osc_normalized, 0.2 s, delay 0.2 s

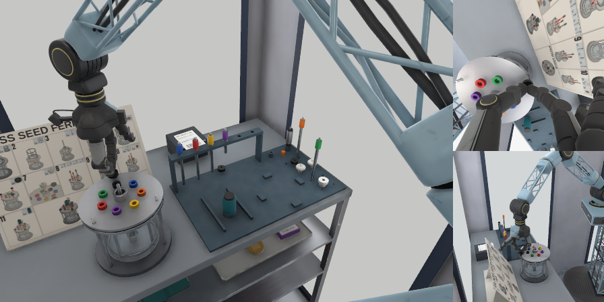R 660 483 212, 0 1 -100, 99 -12 0, 0, tips 0 -14 176, 30 120 160, 0 5 177, -30 116 164. Camera 2 285 690, 81 -12 -58, -16 -99 -1

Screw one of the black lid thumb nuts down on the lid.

[0.000, -0.002, -0.001, 0.004, 0.009, -0.571, 1.00, 0.000, 0.000, 0.000, 0.000, 0.000, 0.000, 0.000, 0.000, 0.000, 0.000, 0.000, 0.000]
